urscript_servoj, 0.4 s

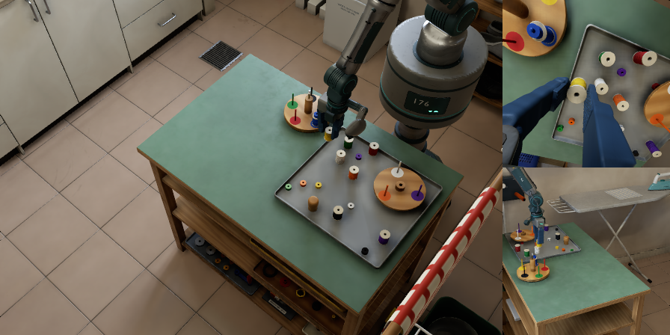R joints 37 35 115 1 30 -15, 425 -295 933, 1 0 -100, 39 92 1, 29. Torso joints 247. Base. Camera 1568 -211 2331, -55 -18 -81, -26 96 -4
servoj([0.6450, 0.6048, 2.0028, 0.0161, 0.5241, -0.2581])
rq_move(173)
set_torso([0.247])
set_base([0.000, 0.000, 0.0000])

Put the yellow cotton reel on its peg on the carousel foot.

servoj([0.8223, 0.4648, 2.1776, 0.0023, 0.4980, -0.4239])
rq_move(200)
